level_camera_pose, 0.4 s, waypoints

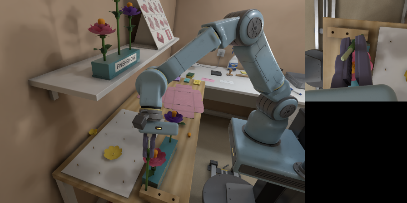R 5 340 313, -3 82 -57, -100 0 6, 6. Base. Camera 535, 3 50 87, 100 -6 0
R501585328497582443400500506006 B500500500

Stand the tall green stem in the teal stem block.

R501579328497582443400500506003
